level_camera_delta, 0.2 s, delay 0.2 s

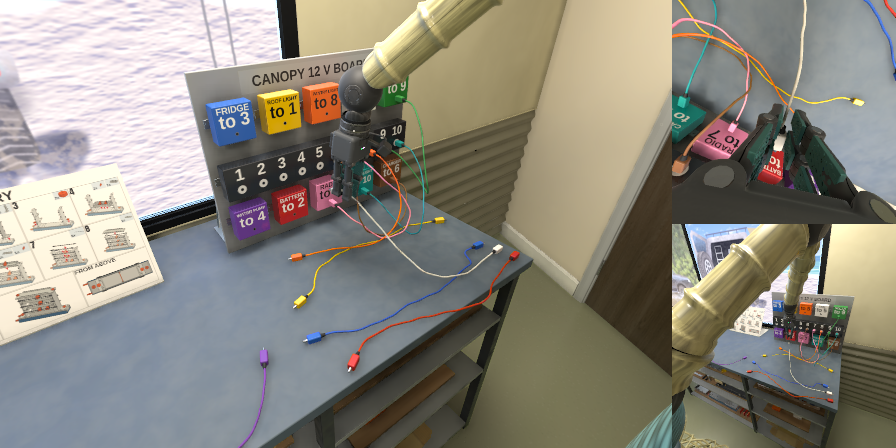R 12 388 739, -13 99 9, -60 -1 -80, 14. Camera 1439, -1 55 84, 100 3 0

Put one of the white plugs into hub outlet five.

R490490587502533500486
